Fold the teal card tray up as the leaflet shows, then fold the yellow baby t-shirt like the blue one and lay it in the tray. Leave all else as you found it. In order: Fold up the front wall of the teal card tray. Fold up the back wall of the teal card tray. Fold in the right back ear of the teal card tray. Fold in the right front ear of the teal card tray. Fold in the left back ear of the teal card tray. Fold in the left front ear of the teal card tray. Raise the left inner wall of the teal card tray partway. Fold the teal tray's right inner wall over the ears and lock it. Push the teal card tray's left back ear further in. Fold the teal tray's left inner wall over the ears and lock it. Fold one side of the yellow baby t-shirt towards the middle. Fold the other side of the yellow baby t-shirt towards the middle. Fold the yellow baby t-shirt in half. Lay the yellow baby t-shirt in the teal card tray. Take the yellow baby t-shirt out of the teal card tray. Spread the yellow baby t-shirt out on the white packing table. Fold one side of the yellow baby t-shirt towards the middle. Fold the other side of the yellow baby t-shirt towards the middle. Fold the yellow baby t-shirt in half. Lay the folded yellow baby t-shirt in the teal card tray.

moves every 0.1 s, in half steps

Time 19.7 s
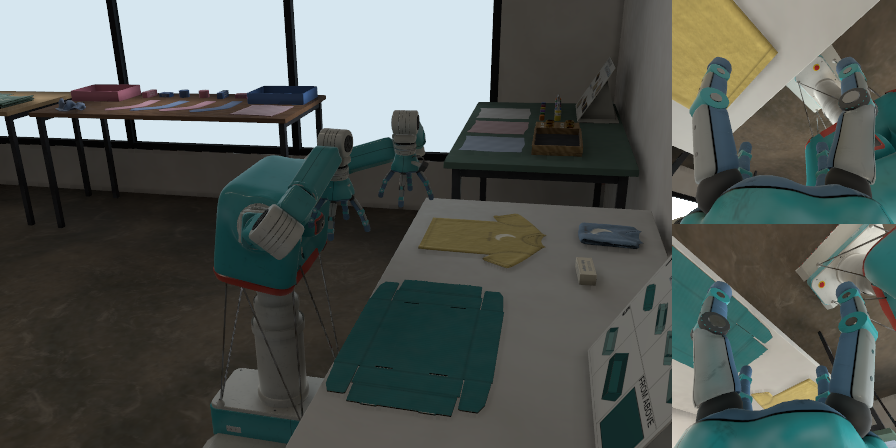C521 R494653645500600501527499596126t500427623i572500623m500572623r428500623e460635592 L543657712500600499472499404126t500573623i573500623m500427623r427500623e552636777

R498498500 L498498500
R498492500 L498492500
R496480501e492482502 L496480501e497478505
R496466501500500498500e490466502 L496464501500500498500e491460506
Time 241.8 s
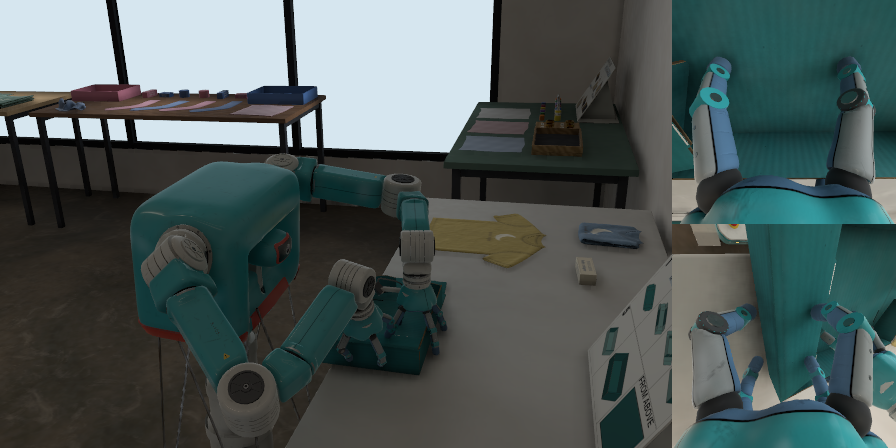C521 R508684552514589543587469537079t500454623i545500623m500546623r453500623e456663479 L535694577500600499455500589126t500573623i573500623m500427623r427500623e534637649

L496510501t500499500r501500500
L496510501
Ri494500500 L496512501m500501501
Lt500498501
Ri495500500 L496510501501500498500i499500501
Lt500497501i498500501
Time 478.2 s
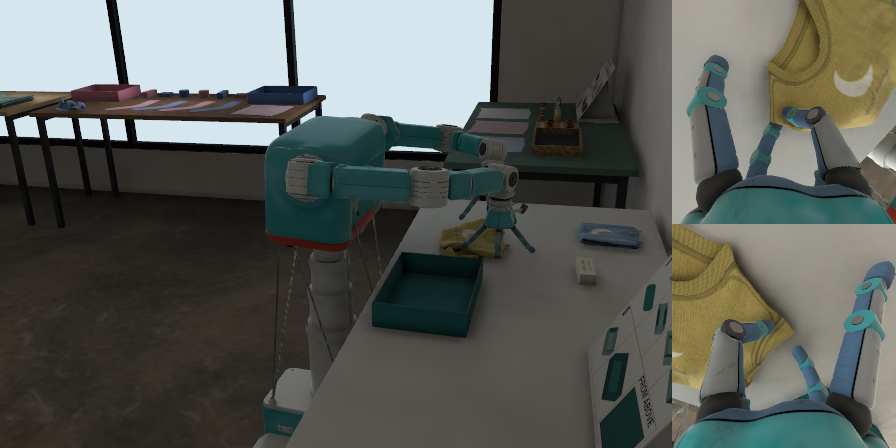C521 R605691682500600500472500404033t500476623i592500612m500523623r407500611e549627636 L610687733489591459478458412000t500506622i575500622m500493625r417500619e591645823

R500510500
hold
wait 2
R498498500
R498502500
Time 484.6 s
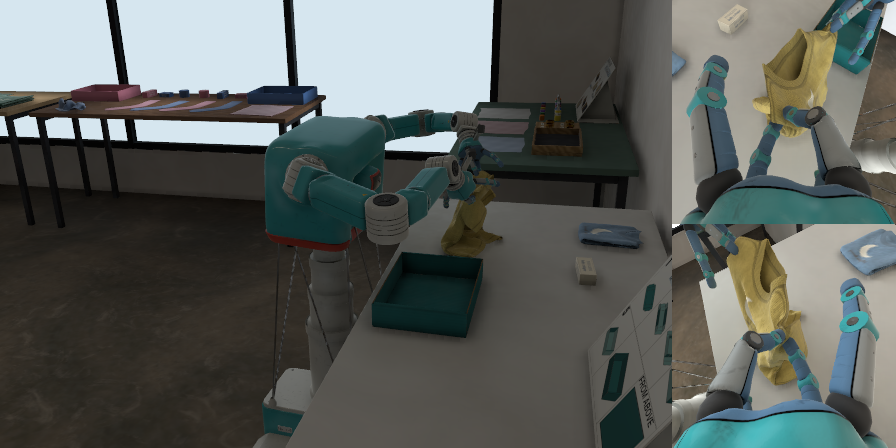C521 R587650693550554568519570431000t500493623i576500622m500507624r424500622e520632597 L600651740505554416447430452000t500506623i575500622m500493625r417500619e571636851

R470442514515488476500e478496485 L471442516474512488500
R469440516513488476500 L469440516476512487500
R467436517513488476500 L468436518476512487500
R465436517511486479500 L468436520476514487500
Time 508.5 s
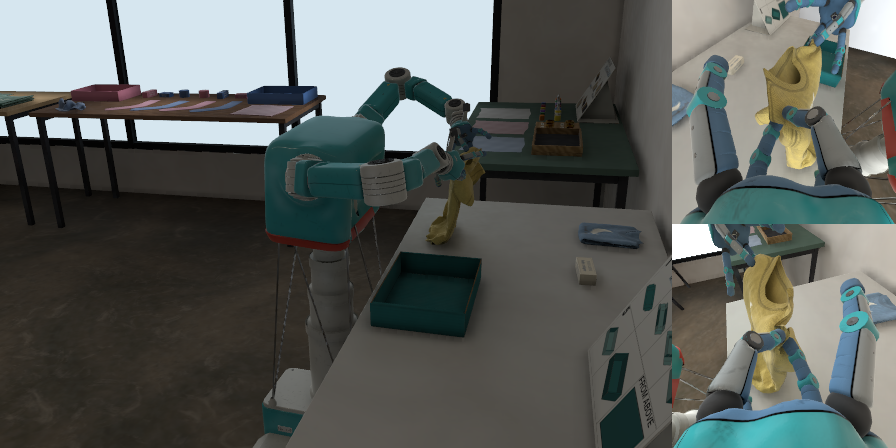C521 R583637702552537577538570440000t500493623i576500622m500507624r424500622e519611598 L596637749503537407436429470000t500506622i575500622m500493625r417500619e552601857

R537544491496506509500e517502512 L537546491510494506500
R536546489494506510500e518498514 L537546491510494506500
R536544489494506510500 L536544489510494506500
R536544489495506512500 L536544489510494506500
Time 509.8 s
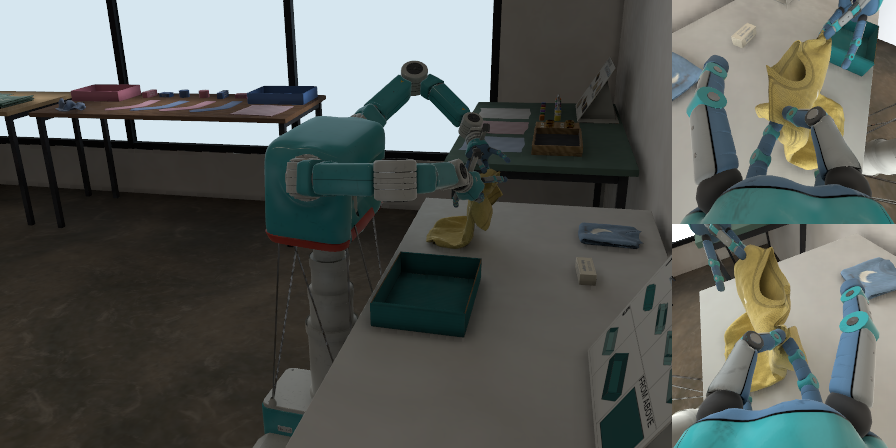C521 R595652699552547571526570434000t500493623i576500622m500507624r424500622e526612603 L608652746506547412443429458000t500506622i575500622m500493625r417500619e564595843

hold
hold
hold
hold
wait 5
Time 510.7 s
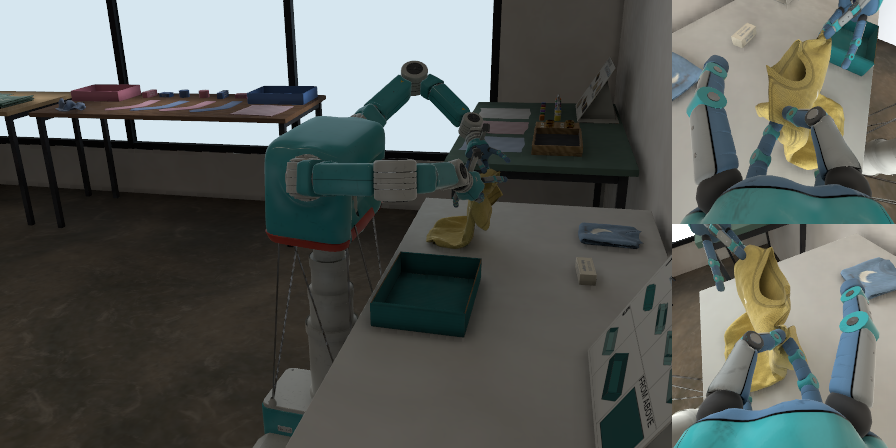C521 R595652699552547571526570434000t500493623i576500622m500507624r424500622e526612603 L608653746506547412443429458000t500506622i575500622m500493625r417500619e564595843

R514514497497502505500 L514514497505498503500
R529532491494504510500 L527530491510496506500
R534540489493506514500 L534538489513494509500
R534538489493506514500 L534538489515494509500
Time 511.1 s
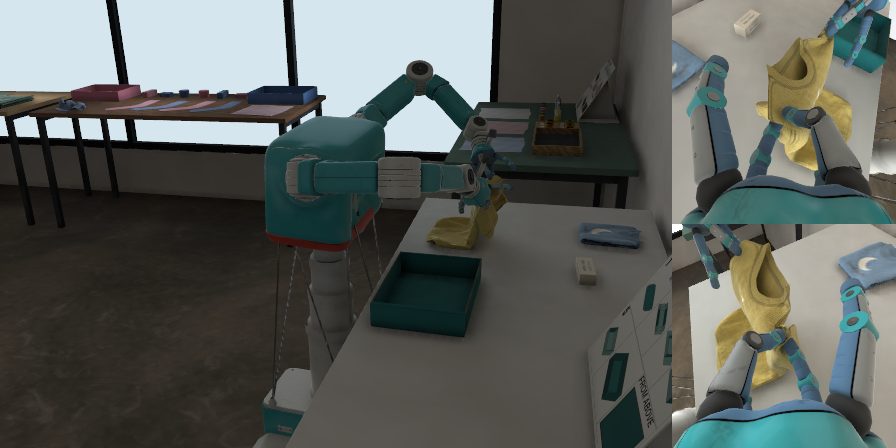C521 R599657697551552569522570432000t500493623i576500622m500507624r424500622e529611606 L612657745506551414446430454000t500506622i575500622m500493625r417500619e569594837

R533536492491506515500 L533536492515494509500
R535536491491506515500 L532536490515494509500
R533534492491506515500 L532536490515494509500
R532534490492506517500 L531534490517494508500
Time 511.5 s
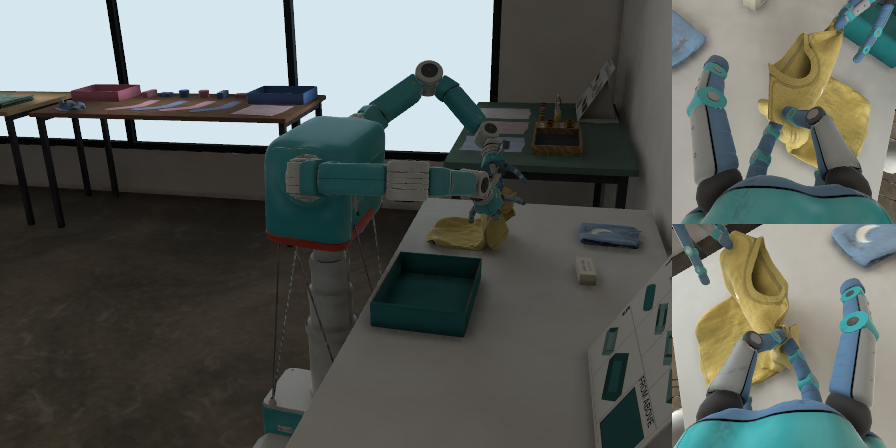C521 R606666696547561564511568427000t500493623i576500622m500507624r424500622e534615610 L620666743505561421453432445000t500506622i575500622m500493625r417500619e575593827

R531534490492506517500 L531532492517496508500e526514463
R531532490491504515500 L527530491514496507500e523534486
R531530492491504515500 L516518498509496504500e514528499
R527528493493504514500
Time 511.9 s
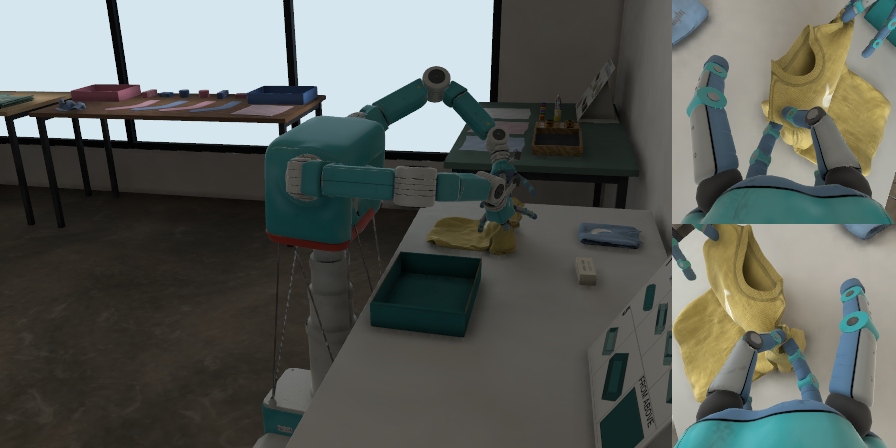C521 R614675693540571558499563423000t500493623i576500622m500507624r424500622e539620616 L626674741504569428459436435000t500506622i575500622m500493625r417500619e580598822

R516514496496504509500 L498496500500500500500
hold
R500496500
hold
hold
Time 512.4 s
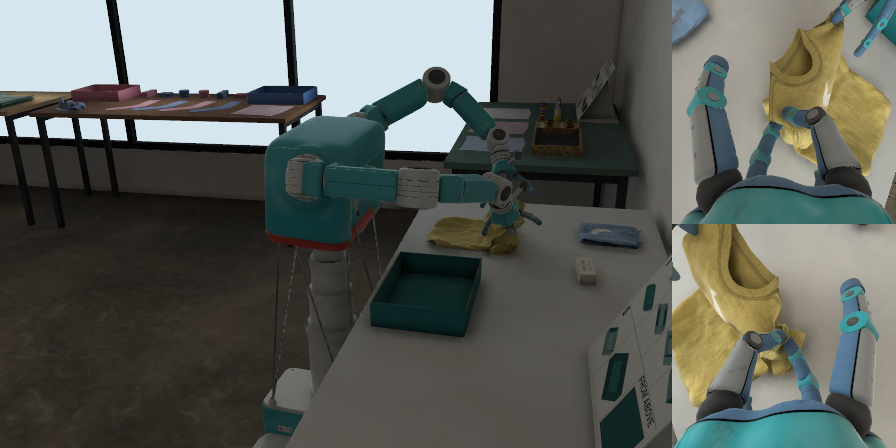C521 R616677692538574556495562422000t500493623i576500622m500507624r424500622e541622618 L626674741504570428459436435000t500506622i575500622m500493625r417500619e580598822

hold
hold
hold
hold
R498498500
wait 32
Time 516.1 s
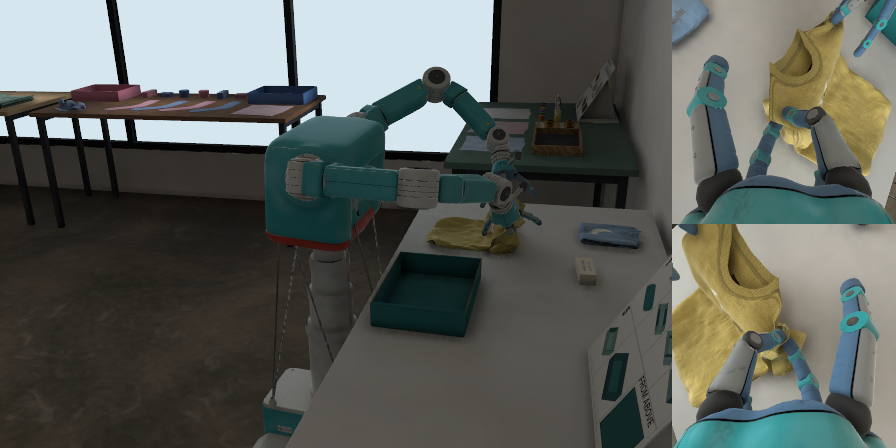C521 R616677692538574556495562422000t500493623i576500622m500507624r424500622e541622618 L626674741504570428459436435000t500506622i575500622m500493625r417500619e580598822

R498496500 L498494500
Re500500500 Le498502500
R498494500e500502498 Le496506501
Re501508498 Le497510503
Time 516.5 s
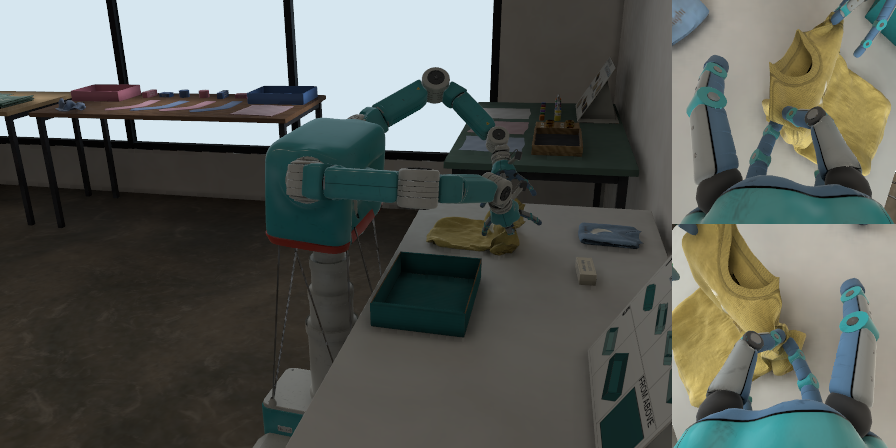C521 R616677693538574556495562422000t500493623i576500622m500507624r424500622e541622618 L626674741504570428459436435000t500506622i575500622m500493625r417500619e580598822

R500494500e501510496 L500494500e495510503
Re501512496 Le493512504
Re501514496 Le493516504
Re501516496 Le491518506
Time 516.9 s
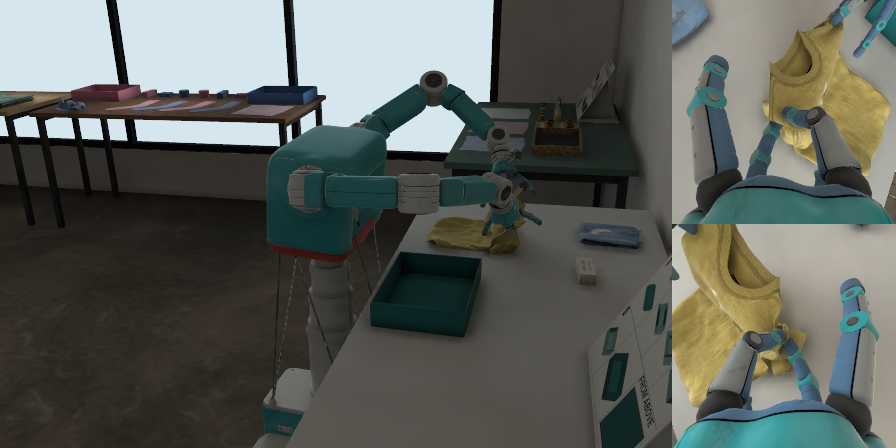C521 R616677692538574556495562422000t500493623i576500622m500507624r424500622e541625617 L627673741504570428459436435000t500506622i575500622m500493625r417500619e578601823

Re501516496 Le491520506
Re500518494 Le491522506
Re501520496 Le491522506
R500496500e501520496 Le491522506
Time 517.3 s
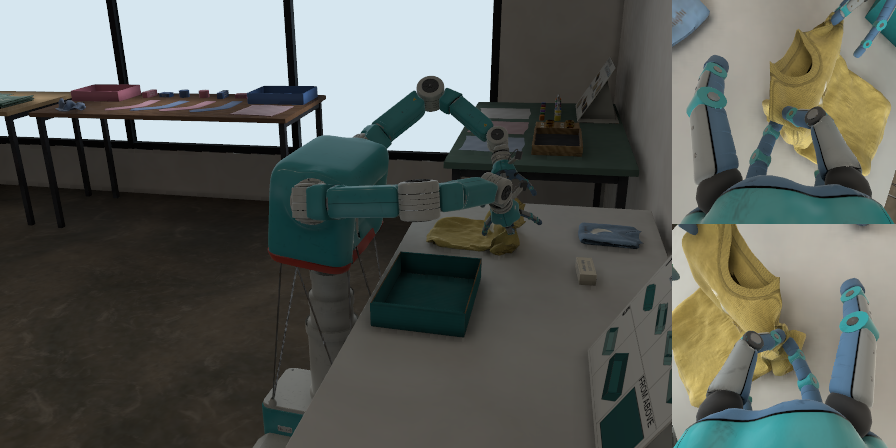C521 R616677693538574556495562422000t500493623i576500622m500507624r424500622e541629616 L626673741504570428459436435000t500506622i575500622m500493625r417500619e576605824

Re501520496 Le491522506
Re501520496 Le493524506
R498498500e501520498 Le493524504
Re501520498 L498498500e493526504
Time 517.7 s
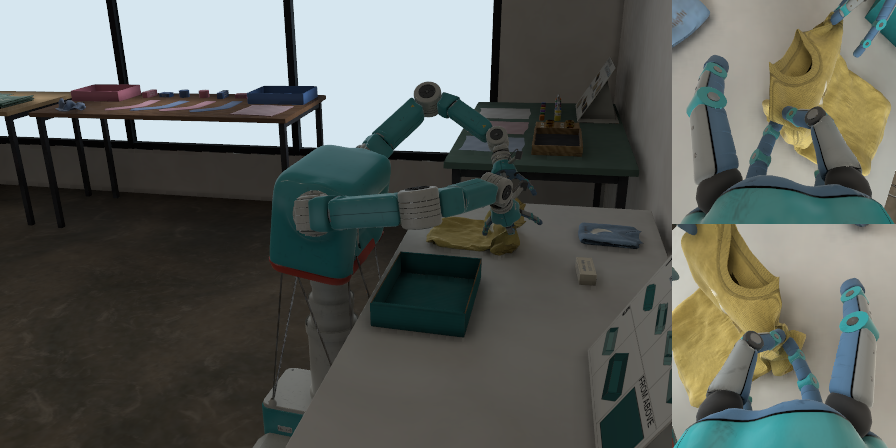C521 R616677692538574556495562422000t500493623i576500622m500507624r424500622e541633615 L626673741504570428459436435000t500506622i575500622m500493625r417500619e575610825

R500498500e501520498 Le493528506
Re501516498 L500498500e495524505
Re501514498 Le499518502
R498498500
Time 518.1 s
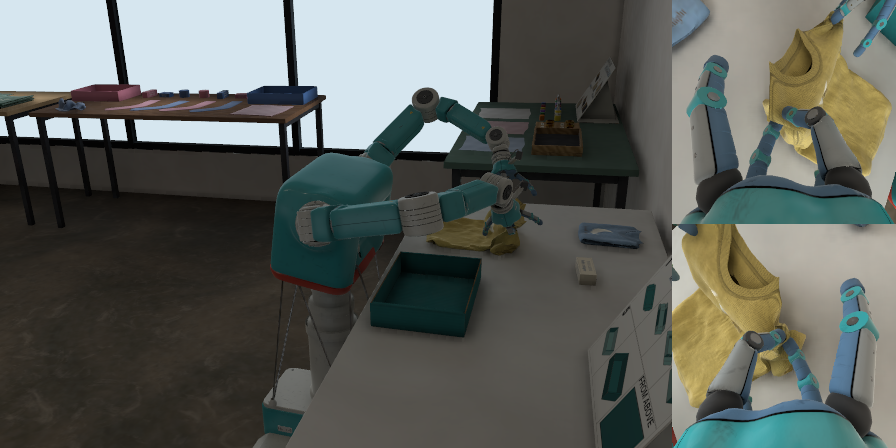C521 R616677692538573556495562422000t500493623i576500622m500507624r424500622e542636614 L627674741504570428459436435000t500506622i575500622m500493625r417500619e573615826

Re502506500 L498498500e500506500
hold
hold
hold
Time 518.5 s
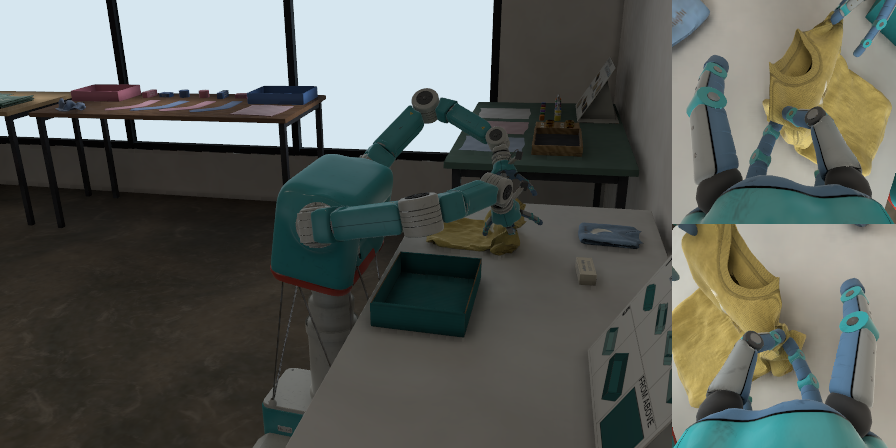C521 R616677693538573556495562422000t500493623i576500622m500507624r424500622e542637614 L627674741504570428459436435000t500506622i575500622m500493625r417500619e573616827

hold
hold
hold
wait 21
R504502499497500503500 L506504499
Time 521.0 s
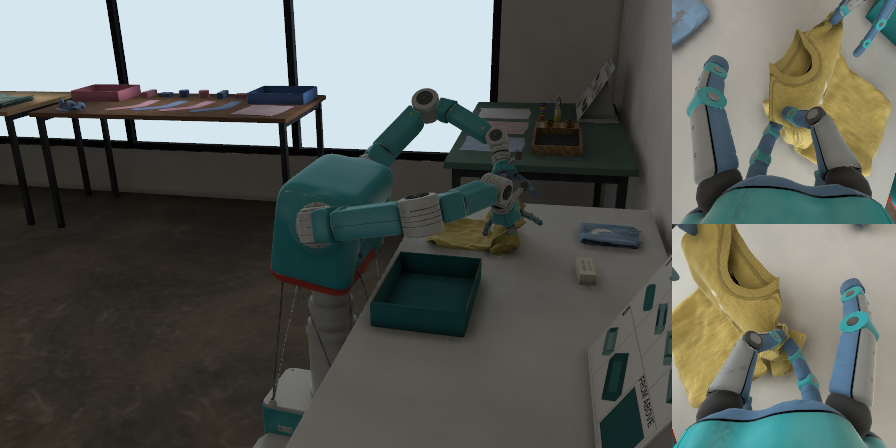C521 R616677692538573556495562422000t500493623i576500622m500506624r424500622e542637614 L626674741504570428459436435000t500506622i575500622m500493625r417500619e573616827

R511508495495500505500 L515510494502500501500
R521516495494502510500 L525520492505498503500
R527522493493504512500 L532524490507498502500e525512469
R529524493491502515500 L534526489507498502500e530520470
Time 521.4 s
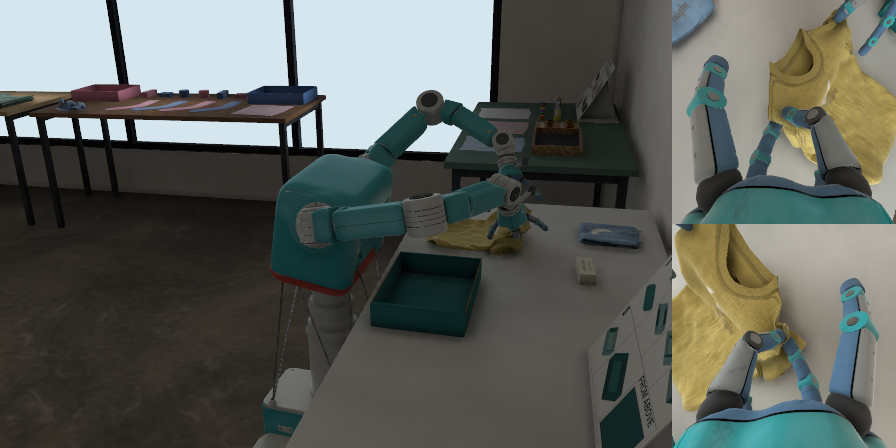C521 R621681691534578552490558419000t500493623i576500622m500507624r424500622e545639619 L632678739503572430460437433000t500506622i575500622m500493625r417500619e577618821

R531522490491502515500 L534526489507498502500e529522468
R531522490491504515500 L534526487507500502500e531532474
R529522491491504513500 L534526487507500502500e534550487
R523516494492502510500 L527522491504498501500e531554499
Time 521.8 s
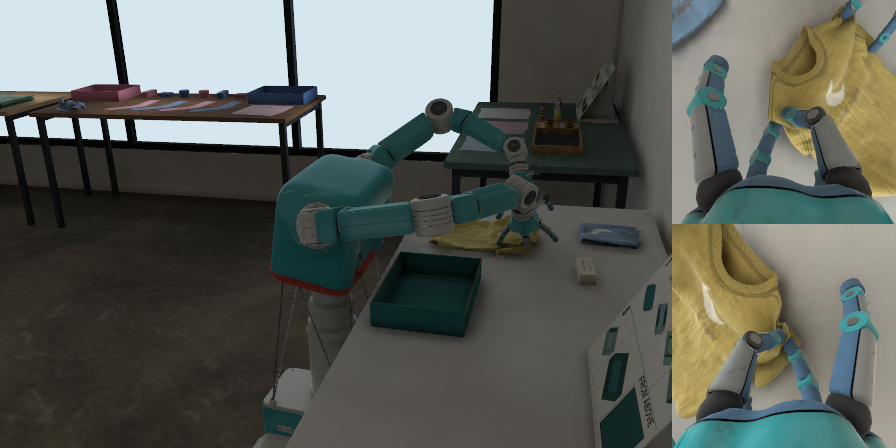C521 R627686689526584547483552416000t500493623i576500622m500507624r424500622e551642628 L639684736502575434462440430000t500506622i575500622m500493625r417500619e584625816

R516512496496502507500 L519514495e521544503
R508504498 L510504498502498500500e511524501
R502500500 Le504510501
hold
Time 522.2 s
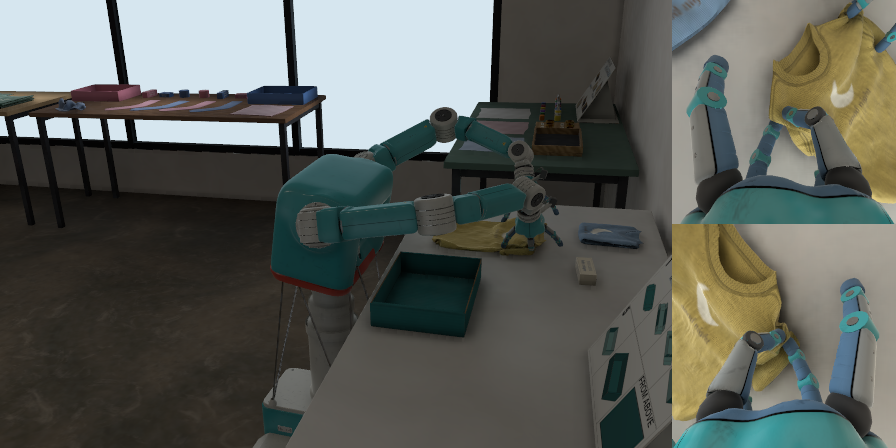C521 R630689688523586545480550415000t500493623i576500622m500507624r424500622e552644632 L642687736502576435463441428000t500506622i575500622m500493625r417500619e587631817

hold
hold
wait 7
R498496499t500522484m500469474 L500496502t500481486i501500500m500534471r497500498
R497494497t500510492i507500496m500482486r493500496 L501496504t500492493i508500496m500520484r494500496
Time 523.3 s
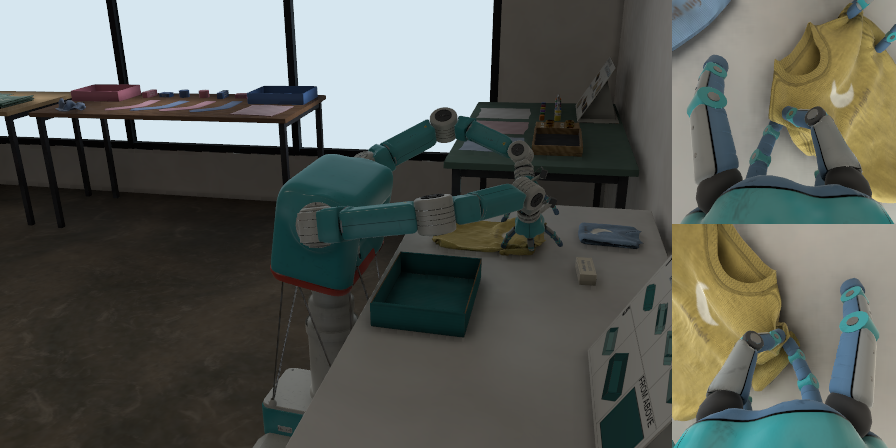C521 R629689688523586545481550415000t500493623i576500622m500507624r424500622e552644631 L643687736503576435463441428000t500506622i575500622m500493625r417500619e587631817

R497494497t500492498i515500491m500506496r485500491 L500496506t500510499i512500494m500496495r494500495
R497494497t500481500i515500491m500519499 L500496506t500520501i515500491m500482498r490500492
R497496495t500479501i512500492m500522500r489500492 L499496504t500522502i512500492m500479499e497492497
R497496495t500486501i508500493m500517502r491500493 L499496504t500514502e499490494
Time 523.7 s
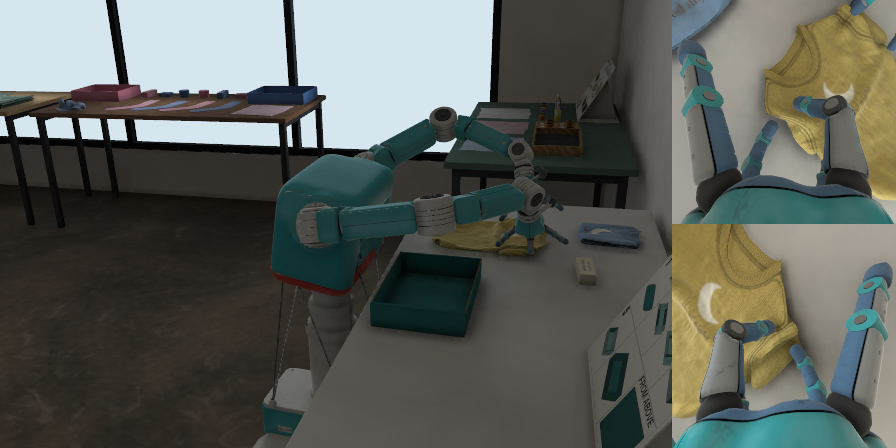C521 R629688687523586545481550415034t500475623i592500612m500522622r409500613e552643630 L643687737503576435463441428034t500525623i591500613m500478622r410500614e587631817

R497494495t500496500m500508501 L499496504t500504501i505500496m500492501
R497494497i503500497m500502501 L500496506i504500496r495500496
R496494491 L503496514r495500496
R493492481 L505492519r497500497
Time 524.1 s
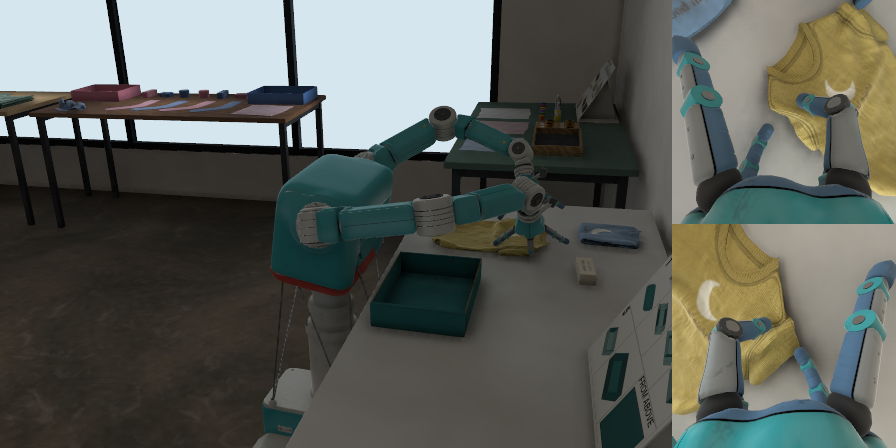C521 R629687685523586545480550415040t500473623i593500611m500527623r403500608e551643629 L643686739502576435463441428041t500527623i593500611m500473623r406500610e586630817

R489488472 L507488529i502500498r497500498
R487484464 L507484537i502500498r498500498
R486480462497500503500 L507478537i502500498
R485476465495500505500 L502472534
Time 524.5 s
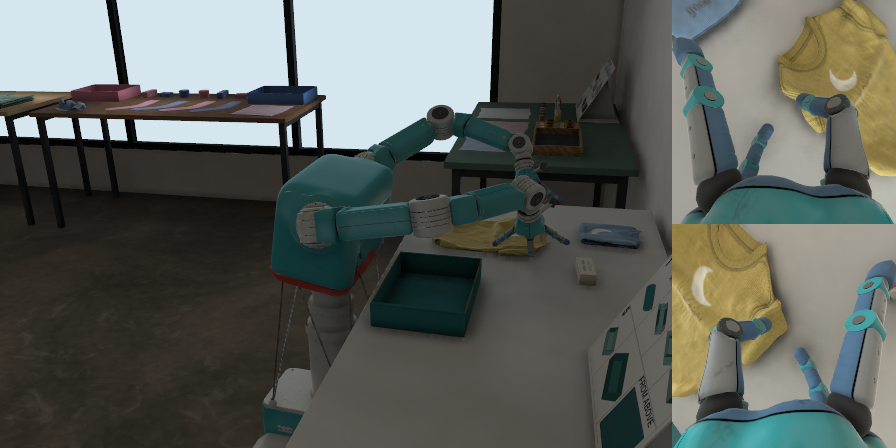C521 R626684678522587544480548415040t500473623i593500611m500527623r403500608e549641624 L645683746503576435463441428041t500527623i592500612m500473623r404500609e585630821

R482472468494500508500 L495468530i502500498e487484514
R478470470494500508500 L488466528i502500498e484482517
R477468475494500508500 L484464525i502500498e483486521
R474468478494500508500 L481464523e481488523
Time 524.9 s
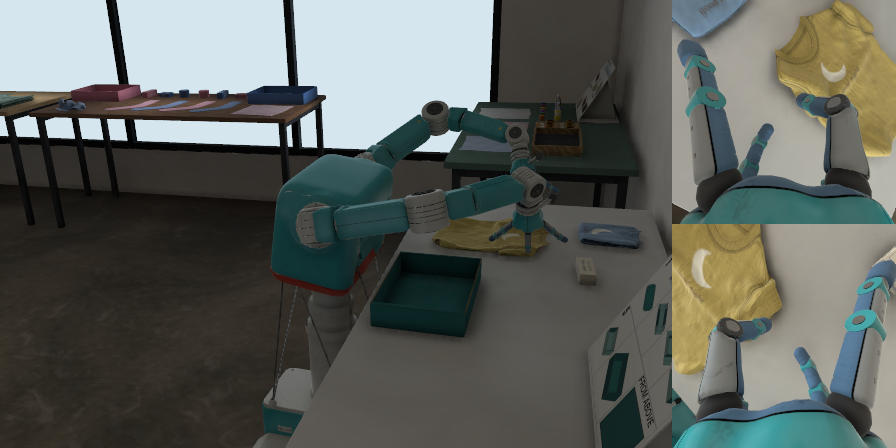C521 R622679672518590541478544413040t500473623i593500611m500527623r403500608e546637622 L643677752503576435463441428041t500527623i590500613m500473623r404500608e581627825

R470468481493500506500 L478464520
R469468483493502506500 L473464517i504500497
R470466487495502505500 L472464513
R469466491495500505500 L474466513
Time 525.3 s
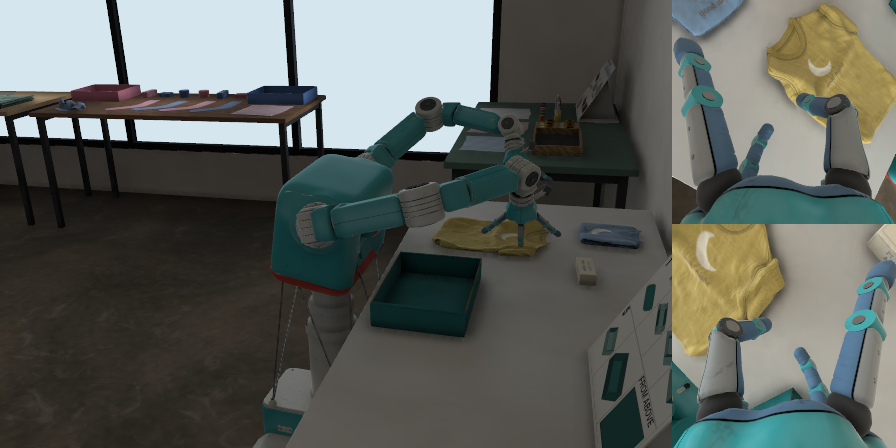C521 R615672668514592536475539411040t500473623i593500611m500527623r403500608e543632619 L638669756503576435463441428041t500527623i593500612m500473623r404500608e577624830

R469466493495500505500 L478470510i503500497
R470466495495500505500 L485478506i503500497
R475472498495500505500 L490488502i503500497
R481478499
